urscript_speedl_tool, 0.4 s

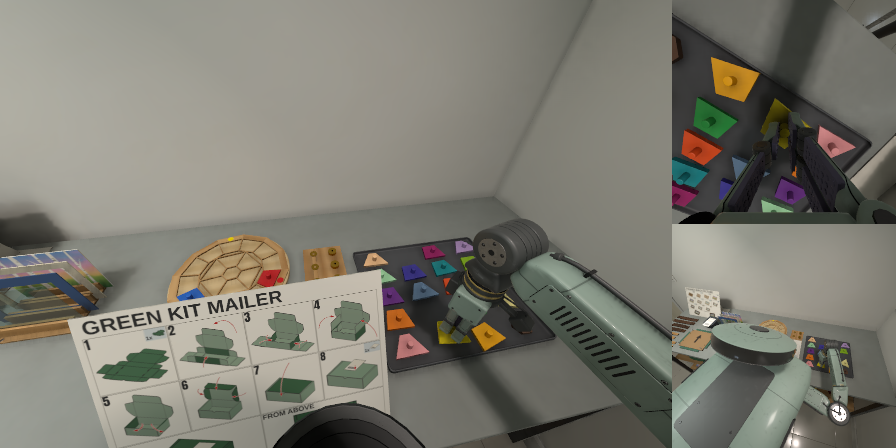R 252 490 246, 0 100 0, -74 1 -67, 10. Base. Camera 1353, 0 64 77, 100 0 0

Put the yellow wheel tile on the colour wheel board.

speedl(in_tool([-0.009, -0.001, -0.034, -0.01, 0.00, 1.61]), a=5)
rq_move(255)
set_base([0.000, 0.000, 0.000])
